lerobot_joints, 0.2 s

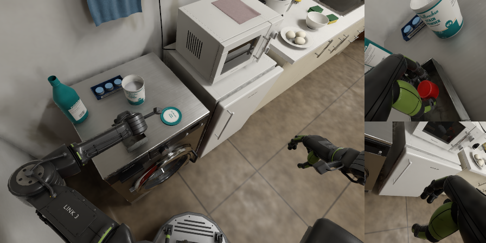R joints 98 71 -77 133 -102 79 -130, 399 -224 224, -1 -1 -100, 97 25 -1, 50, tips 15 14 124, 24 79 125, 6 79 126, -10 40 66, -21 40 59. L joints 86 69 -99 109 47 -79 93, 486 406 61, -1 1 -100, -70 -71 0, 29, tips 15 -25 124, 21 -69 126, 3 -68 125, -13 -62 122, -27 -65 109. Torso joints 421. Camera 111 189 812, 51 0 -86, 13 -99 8
{"right_j1.pos": 97.8, "right_j2.pos": 70.6, "right_j3.pos": -77.1, "right_j4.pos": 133.2, "right_j5.pos": -102.1, "right_j6.pos": 79.1, "right_j7.pos": -130.0, "right_grip.pos": 52, "right_thumb_x.pos": 15.4, "right_thumb_y.pos": 14.4, "right_thumb_z.pos": 124.2, "right_index_x.pos": 23.9, "right_index_y.pos": 79.2, "right_index_z.pos": 125.3, "right_middle_x.pos": 5.8, "right_middle_y.pos": 79.4, "right_middle_z.pos": 125.6, "right_ring_x.pos": -9.9, "right_ring_y.pos": 40.0, "right_ring_z.pos": 65.8, "right_little_x.pos": -21.0, "right_little_y.pos": 39.6, "right_little_z.pos": 59.0, "left_j1.pos": 86.3, "left_j2.pos": 69.3, "left_j3.pos": -99.0, "left_j4.pos": 108.7, "left_j5.pos": 47.0, "left_j6.pos": -78.9, "left_j7.pos": 92.6, "left_grip.pos": 30, "left_thumb_x.pos": 14.9, "left_thumb_y.pos": -24.5, "left_thumb_z.pos": 124.0, "left_index_x.pos": 20.9, "left_index_y.pos": -68.6, "left_index_z.pos": 125.6, "left_middle_x.pos": 3.3, "left_middle_y.pos": -68.1, "left_middle_z.pos": 125.1, "left_ring_x.pos": -12.8, "left_ring_y.pos": -62.2, "left_ring_z.pos": 121.7, "left_little_x.pos": -27.4, "left_little_y.pos": -64.7, "left_little_z.pos": 108.9, "t1.pos": 420.8}

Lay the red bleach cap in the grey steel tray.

{"right_j1.pos": 97.8, "right_j2.pos": 70.6, "right_j3.pos": -77.1, "right_j4.pos": 133.3, "right_j5.pos": -102.1, "right_j6.pos": 79.1, "right_j7.pos": -130.0, "right_grip.pos": 52, "right_thumb_x.pos": 15.2, "right_thumb_y.pos": 13.6, "right_thumb_z.pos": 124.8, "right_index_x.pos": 23.8, "right_index_y.pos": 79.2, "right_index_z.pos": 125.2, "right_middle_x.pos": 5.8, "right_middle_y.pos": 79.4, "right_middle_z.pos": 125.7, "right_ring_x.pos": -9.9, "right_ring_y.pos": 39.9, "right_ring_z.pos": 65.7, "right_little_x.pos": -20.7, "right_little_y.pos": 39.6, "right_little_z.pos": 59.0, "left_j1.pos": 83.0, "left_j2.pos": 68.5, "left_j3.pos": -99.8, "left_j4.pos": 107.5, "left_j5.pos": 44.3, "left_j6.pos": -76.2, "left_j7.pos": 94.8, "left_grip.pos": 15, "left_thumb_x.pos": 16.1, "left_thumb_y.pos": -37.5, "left_thumb_z.pos": 121.0, "left_index_x.pos": 20.3, "left_index_y.pos": -59.8, "left_index_z.pos": 123.4, "left_middle_x.pos": 3.7, "left_middle_y.pos": -63.5, "left_middle_z.pos": 123.4, "left_ring_x.pos": -12.8, "left_ring_y.pos": -62.5, "left_ring_z.pos": 121.7, "left_little_x.pos": -27.4, "left_little_y.pos": -64.6, "left_little_z.pos": 108.9, "t1.pos": 420.7}
